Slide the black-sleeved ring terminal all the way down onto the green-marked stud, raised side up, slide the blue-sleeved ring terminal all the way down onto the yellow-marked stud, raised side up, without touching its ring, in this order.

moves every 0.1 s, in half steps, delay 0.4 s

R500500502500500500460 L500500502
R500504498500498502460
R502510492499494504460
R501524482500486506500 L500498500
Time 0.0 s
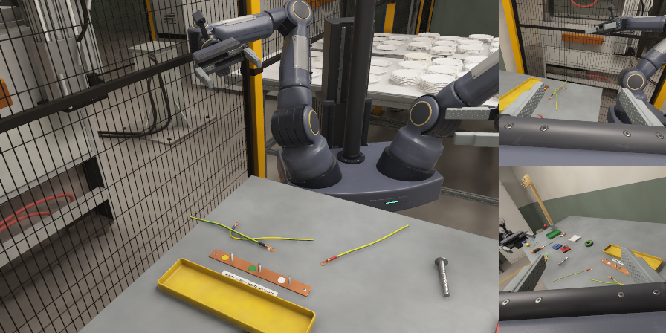C529 R488559459541516410410524463110e530545553 L588575414405507531531501595110e665544466

R501540471501476511460
R501552463500470515460
R502560459500466516460
R502568453502466517460
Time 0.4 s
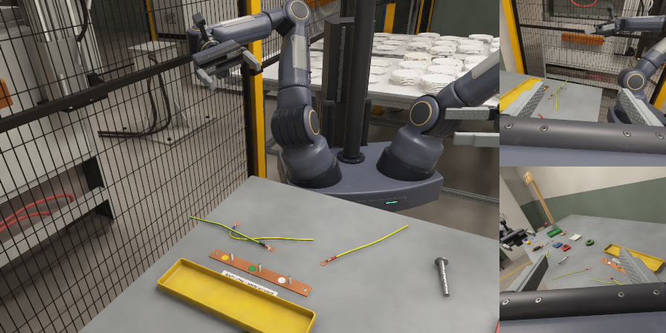C529 R488560458543516411411522460096e528545553 L588575414405507531531501595110e665544466

R503576447503466519472
R503582441505470520500
R504590437507474522500
R504592435509480523500
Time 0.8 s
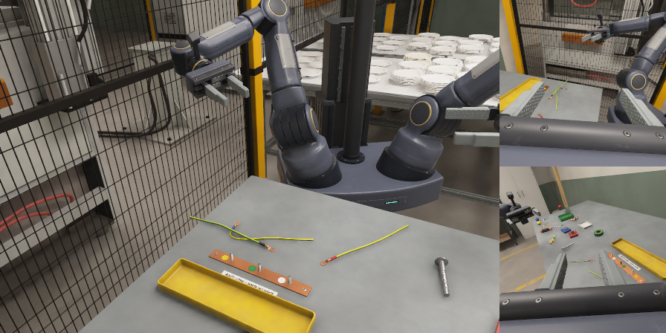C529 R488572449560522423420513441038e512541547 L588575414405507531531501595110e665544466

R507592434511486521500
R507590434512492519500
R507590434512496519500
R506586437512496519500
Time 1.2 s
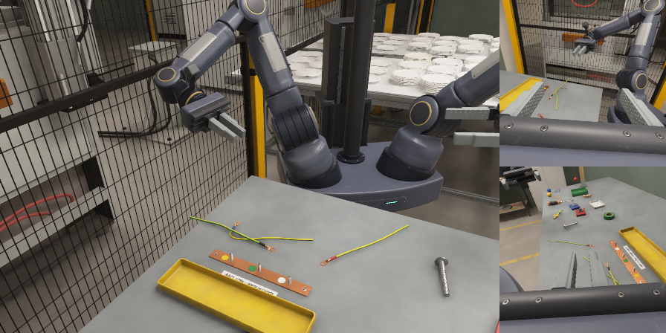C529 R489590436571534438433505426017e496535527 L588575414405507531531501595110e665544466

R505586441510498519500e532518351
R504570452509498515500
R503546466506500510500
R500522484502500507500
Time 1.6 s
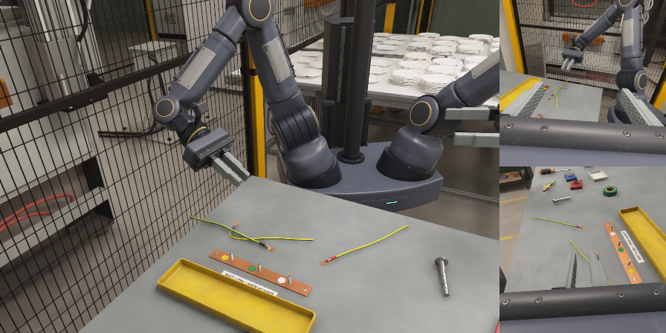C529 R490609422569549446438502422017e497529492 L588575414405507531531501595110e665544466

hold
R502500500
hold
hold
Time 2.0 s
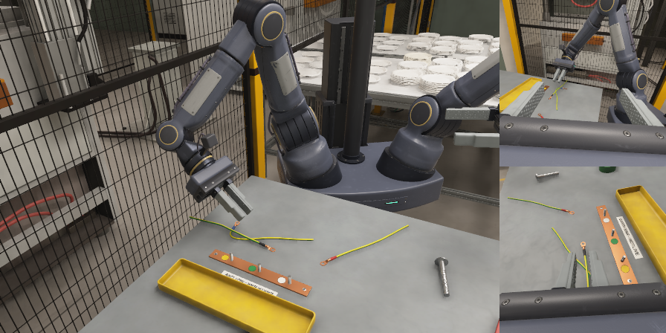C529 R491622412565558450439500421017e502533468 L588575414405507531531501595110e665544466

hold
hold
R501498504
R501496504
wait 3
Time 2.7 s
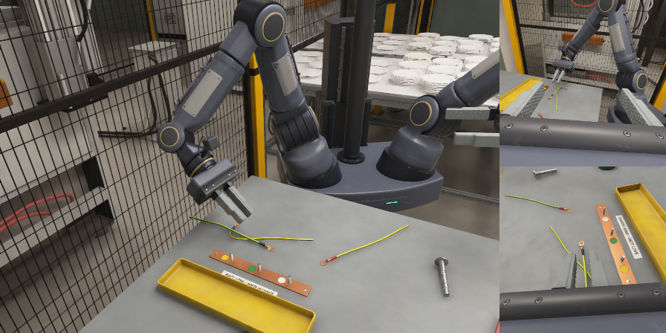C529 R491623412564559451439500421017e503533467 L588575414405507531531501595110e665544466

R505506497500498500500
R515514491500496500500
R527526482500494500500
R535536476500492500500
R537544474500490500500
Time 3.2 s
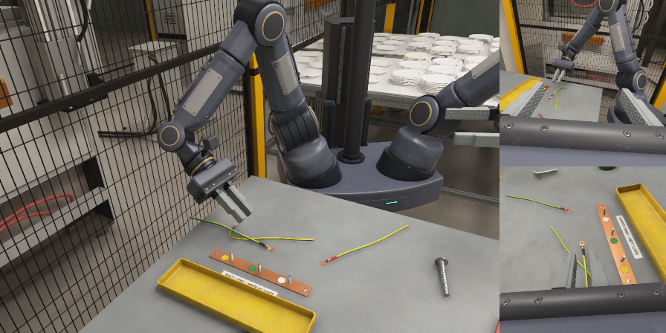C529 R491622412564559451439500421017e503533468 L588575414405507531531501595110e665544466

R533544477500492500500
R520532487
R509520496
R504508501
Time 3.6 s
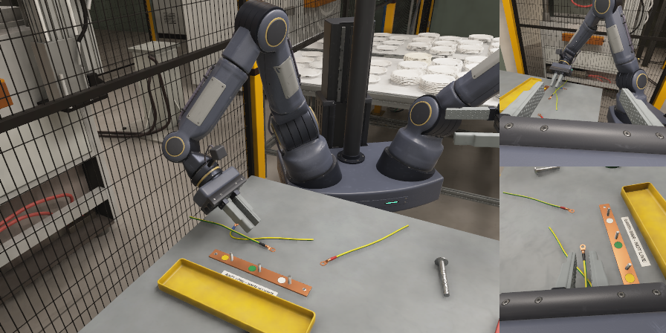C529 R496628408566559453442500418017e504535461 L588575414405507531531501595110e665544466

R501502502
hold
hold
R500500502500500500482
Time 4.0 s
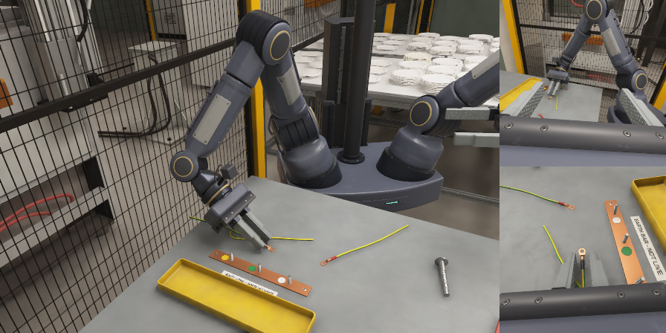C529 R501635405568559456445500416017e504539454 L588575414405507531531501595110e665544466

hold
hold
hold
hold
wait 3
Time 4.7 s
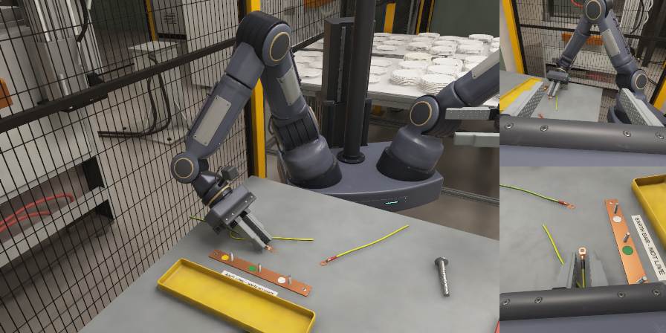C529 R501635405568559456445500416010e504540454 L588575414405507531531501595110e665544466

R501486502
R500470498500504500500
R496444491500510500500e514472543
R492430482500516500500e516466558
R489442468498526500500e513472553
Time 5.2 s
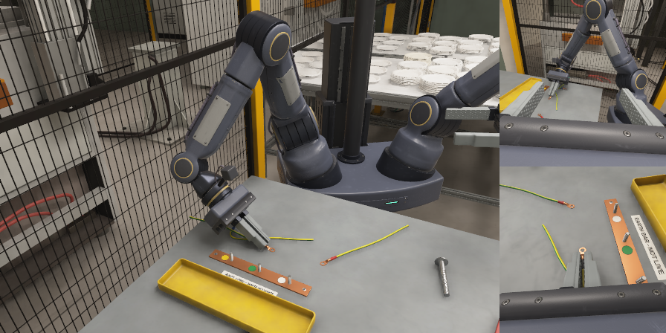C529 R501635405568559456445500416004e504540454 L588575414405507531531501595110e665544466

R484464457498536500500
R481478452498540500500
R481480454498538501500
R486482459500540502500
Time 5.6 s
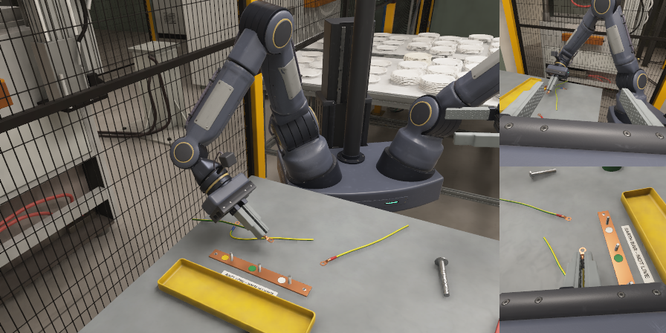C529 R500626403565559452440500420004e506534462 L588575414405507531531501595110e665544466

R491484469500540500500
R496488483498540501500
R500490492498540501500e496486555
R505492497498538501500e490488555
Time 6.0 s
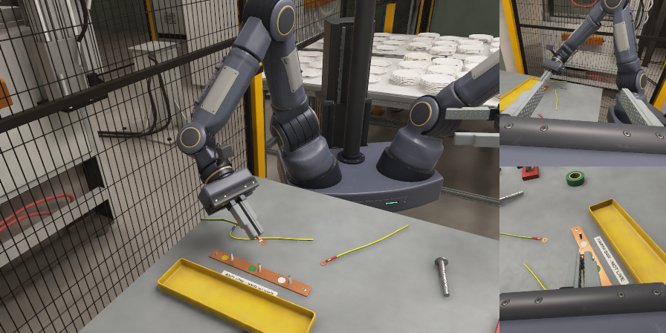C529 R496620393550558436421500439004e508531470 L588575414405507531531501595110e665544466

R505492497498538500500e482494553
R502492499500538500500e478498546
R504494501500536500500e499496529
R507498504502536500500e552488497
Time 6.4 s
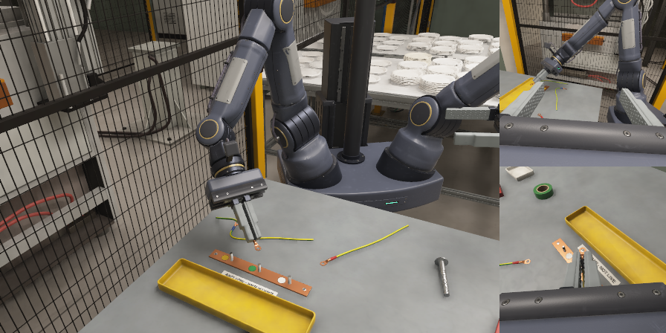C529 R495617388529558424407499464004e508528480 L588575414405507531531501595110e665544466

R506496501500538500500e612486473
R504490499498540501500
R502488500498542501500
R501490502498540501500
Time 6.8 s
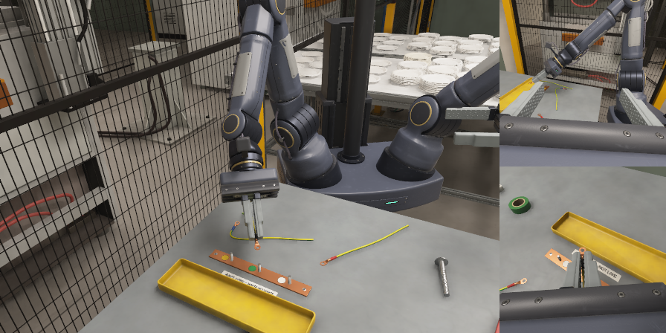C529 R496616387507557418400499491004e505527489 L588575414405507531531501595110e665544466

R503492503498540500500
R503494503500540500500e627538481
R505494503500540500500
R505494503500540502500
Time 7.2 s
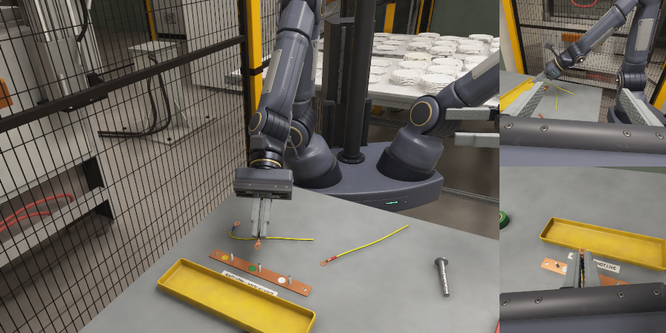C529 R497615387484557420402499519004e531526483 L588575414405507531531501595110e665544466

R505494505498538501500
R503492505498538500500e549526494
R505494505500540500500e524516494
R505506505500540502500e517514482
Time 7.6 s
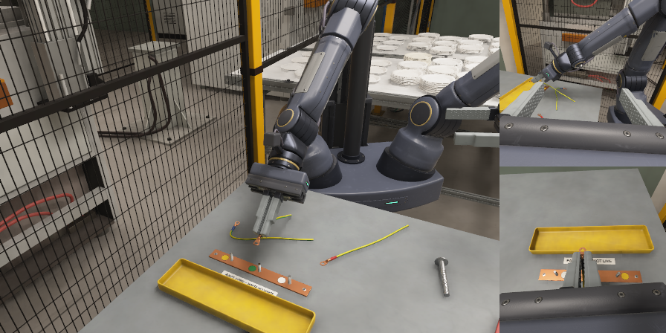C529 R498614387461557428412499547004e557533480 L588575414405507531531501595110e665544466

R504524507500538502500
R502552507498532500500e521530452
R500574506498524500500e525542442
R499568506500514500500e521538450
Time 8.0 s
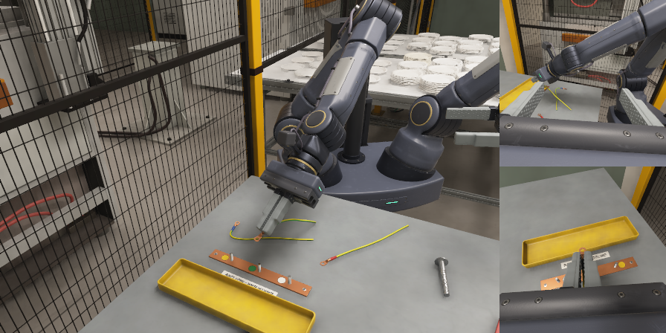C529 R500613388442556441428499570004e568538479 L588575414405507531531501595110e665544466

R499546504500506498500e510524468
R499522504e498508483
R500506502e495500495
hold
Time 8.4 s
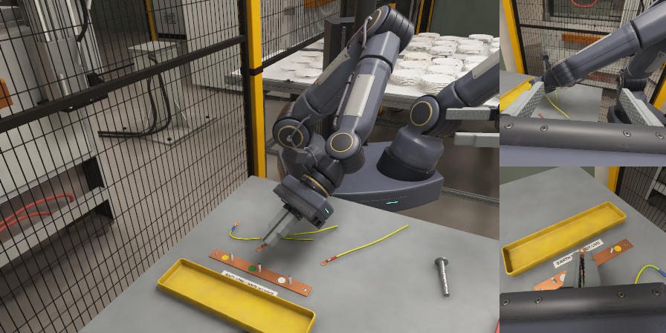C529 R500623389429555456447499585004e574545470 L588575414405507531531501595110e665544466

hold
hold
hold
R498500501
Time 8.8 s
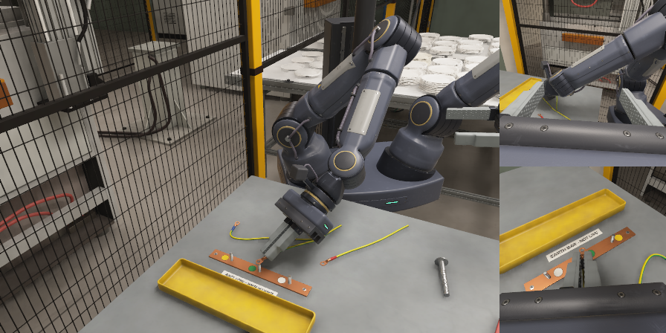C529 R500629389429556458449500586004e575548466 L588575414405507531531501595110e665544466

hold
hold
R498498501
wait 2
R500502502
R501506502
hold
R500502502
hold
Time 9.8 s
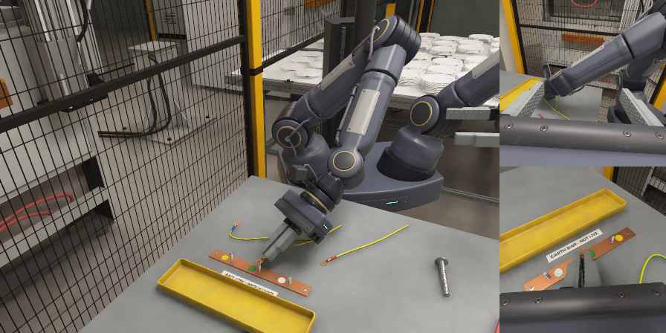C529 R500629389429556458449500586004e575548466 L588575414405507531531501595110e665544466

R500502502
hold
R498500501
R498500501
hold
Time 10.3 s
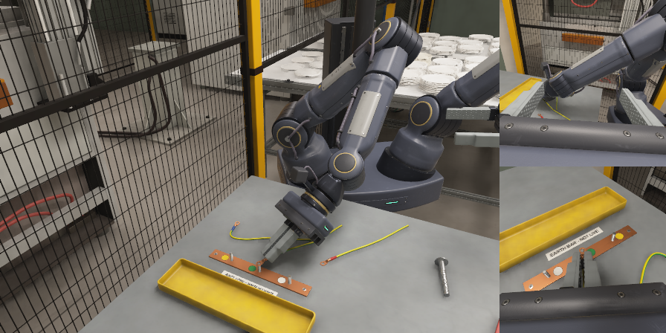C529 R500630389429556458449500586004e575549466 L588575414405507531531501595110e665544466

hold
R498500500
R498502501
hold
R498502501
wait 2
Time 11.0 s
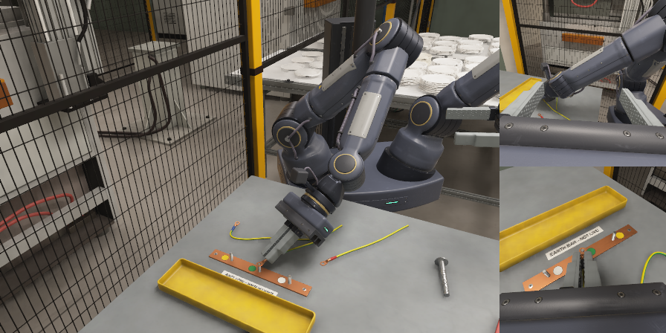C529 R500631389429556458449499586004e576549465 L588575414405507531531501595110e665544466

hold
R498504501
R498510501499502498500
R498514501
R498516501
R498514501500500498500
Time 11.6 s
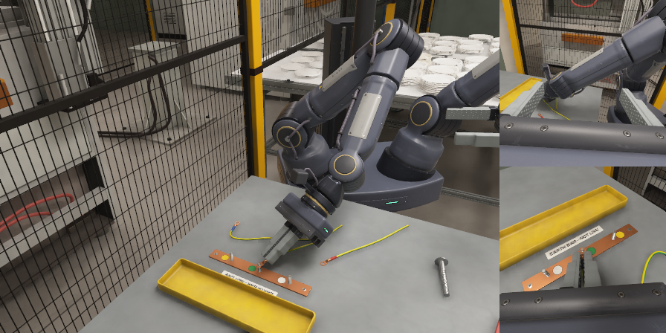C529 R500631389429556458449500586004e576549465 L588575414405507531531501595110e665544466

R498510501
hold
hold
hold
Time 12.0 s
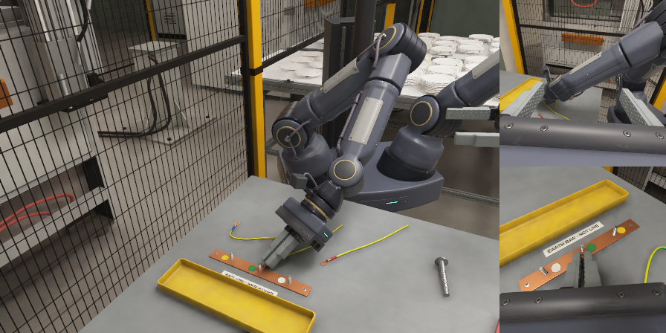C529 R500634389429556458450500586004e577551463 L588575414405507531531501595110e665544466

R498500501500500500514
hold
R498498501
hold
hold
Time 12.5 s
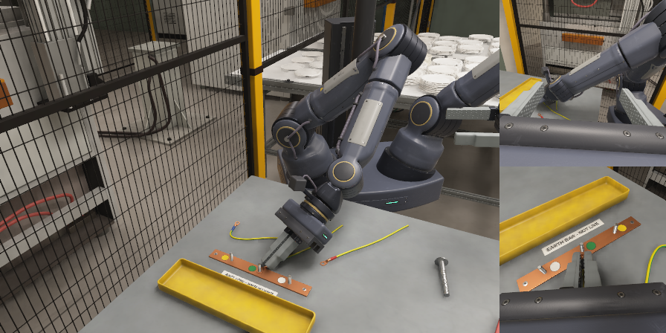C529 R500635389429557458450501586004e577552463 L588575414405507531531501595110e665544466

hold
hold
hold
hold
hold
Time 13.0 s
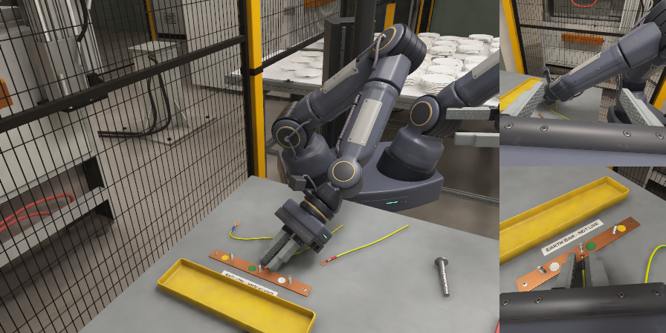C529 R500635389429557458450501586018e577552463 L588575414405507531531501595110e665544466

R501486502
R505470503498498500500
R507456506502492500500
R504452507505486503500
R499468506507476504500
R497486505511468505500
R495494503513466505500
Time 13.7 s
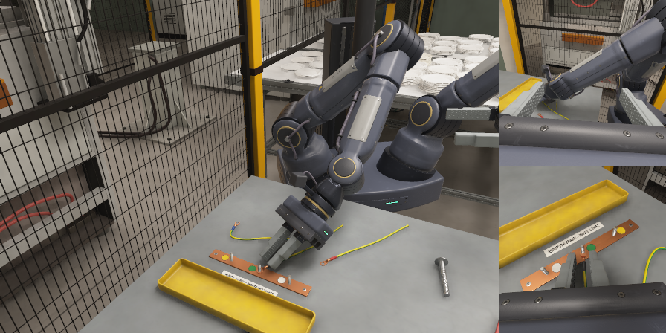C529 R501632389430557458449501586018e576549465 L588575414405507531531501595110e665544466

R495496503513464505500
R495498505511466505500
R495498505513466505500
R497498505513464505500
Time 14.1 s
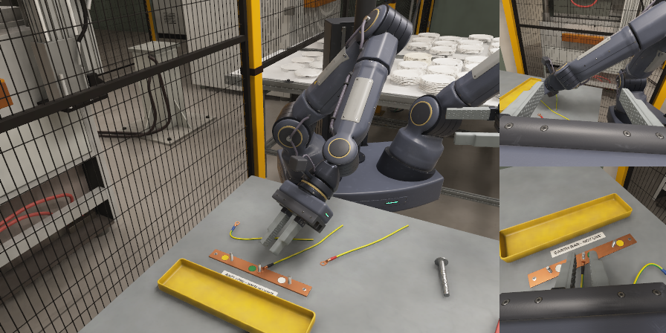C529 R501625390436558450436495576018e571542472 L588575414405507531531501595110e665544466

R495498505514464503500
R496498507513464505500e480488499
R494496507513464505500e476486498
R495496505513464505500
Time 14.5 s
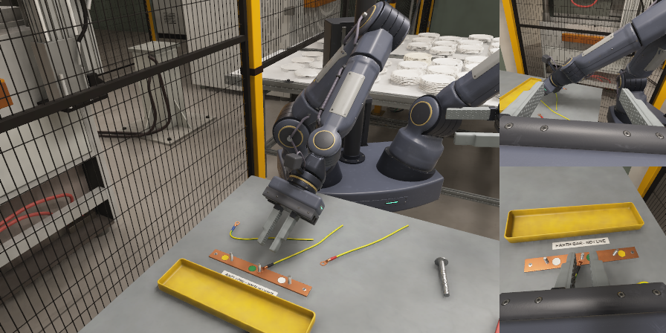C529 R501625391447561441419485557018e570541474 L588575414405507531531501595110e665544466

R497498505511464505500
R496498507511464505500
R496498509511464505500
R494498507509464504500
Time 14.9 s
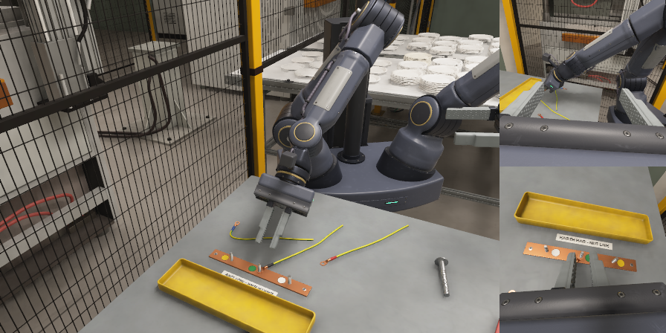C529 R500624392461565435408477532018e567539474 L588575414405507531531501595110e665544466

R497498505509462504500
R496498507509462504500
R496498509509462504500
R496498509507462504500
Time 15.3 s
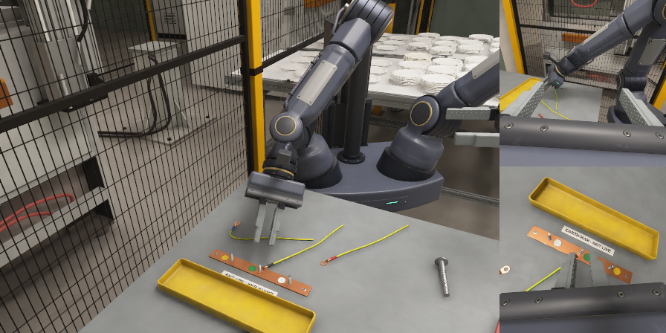C529 R499624393477570432404472504018e560535473 L588575414405507531531501595110e665544466

R496498509507462504500
R496500509507462504500
R496500509507462504500
R496498509507460504500e462498486
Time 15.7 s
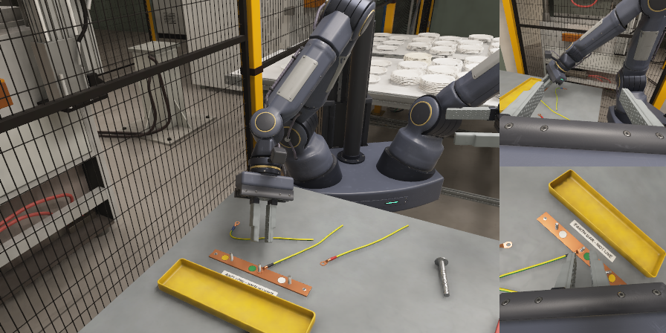C529 R498624394493574433408469476018e549532472 L588575414405507531531501595110e665544466

R495498511505462505500e467500485
R495500511505462505500e464500487
R495498511505462503500
R495498511505460503500
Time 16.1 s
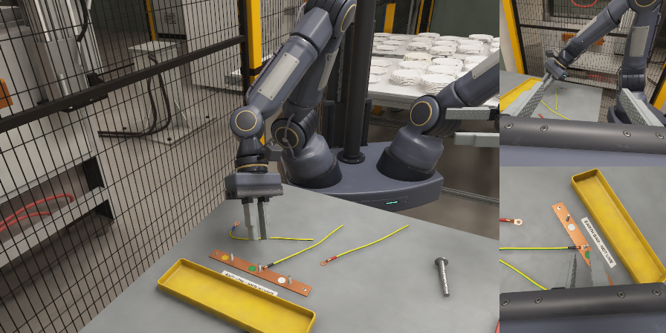C529 R498624396509577437420468449018e539530471 L588575414405507531531501595110e665544466

R495500511503460503500
R495500513503462505500
R495500513503462505500
R495498513505460505500
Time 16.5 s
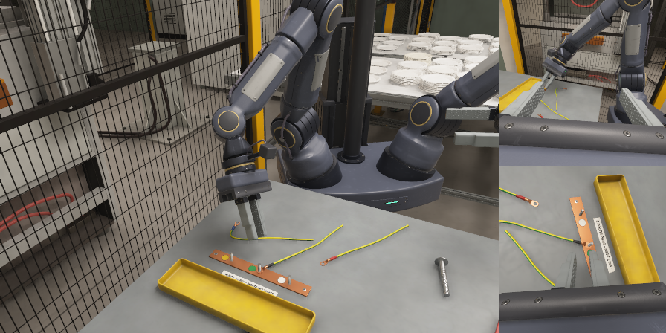C529 R497624398523580445439468428018e532530469 L588575414405507531531501595110e665544466

R493500513505462505500
R493500513503462505500e486514474
R493500513503462503500e487514472
R493500513503462503500e484514473
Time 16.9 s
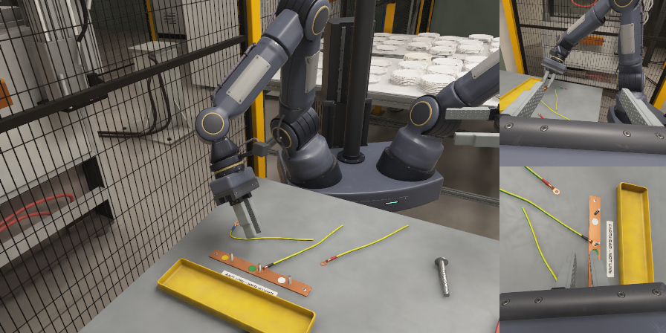C529 R496624400535582455463468413018e525530466 L588575414405507531531501595110e665544466

R492502515503460505500e486512476
R492502515503460505500e488514476
R490500514503460505500e489514477
R490500514503462505500e491514477
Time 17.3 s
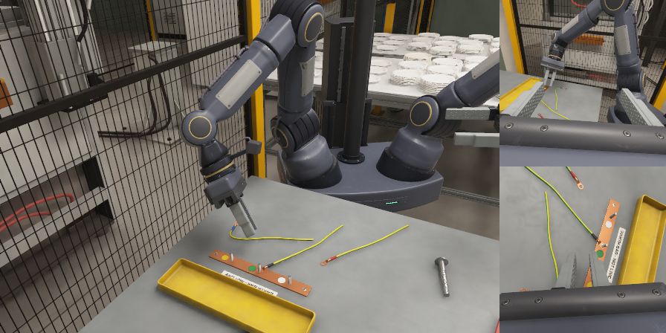C529 R494624402543585469490470405018e521533461 L588575414405507531531501595110e665544466

R490502514503462505500
R490502516505462505500
R488500515505462505500
R488500515507460506500
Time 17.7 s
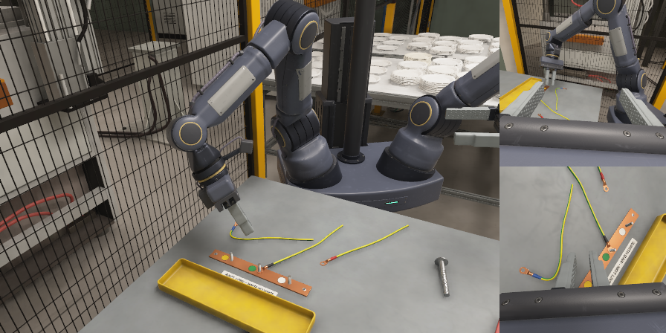C529 R492625405547587484519472406018e518535456 L588575414405507531531501595110e665544466

R486502515507462506500
R486502515509462506500
R485500517509462506500
R485500517511462507500e508516475
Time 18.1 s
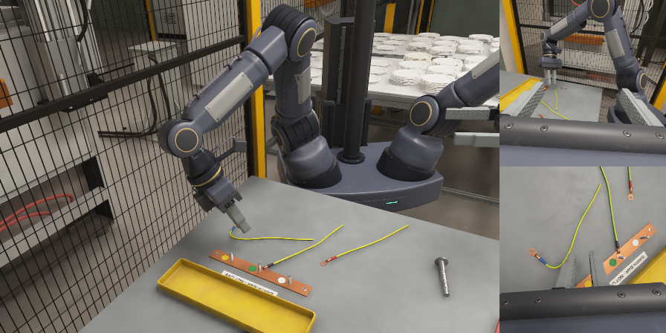C529 R490625407546589500546476414018e517538453 L588575414405507531531501595110e665544466

R485498517513464507500e510518476
R483498516515464508500e510518476
R481496518515464506500e509516480
R481496518513466505500
